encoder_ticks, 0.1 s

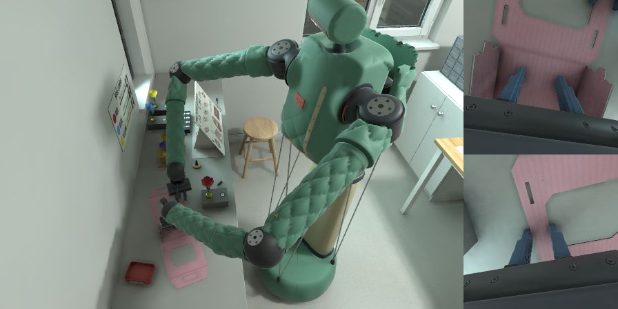R joints 65 53 -106 107 61 -61 -18, 619 -291 12, 0 0 -100, 99 -16 0, 29. L joints 70 13 -109 81 82 -46 -29, 710 -165 17, -5 -34 -94, -99 16 0, 50. Torso joints 912. Base. Camera 883 675 1244, -36 -62 -69, -86 51 -1
2782,2654,844,3261,2744,1352,1846,29,2840,2197,804,2972,2985,1523,1715,50,912,0,0,2048

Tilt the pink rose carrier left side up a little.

2783,2653,845,3258,2747,1352,1843,36,2840,2196,804,2972,2981,1523,1718,50,912,0,0,2048
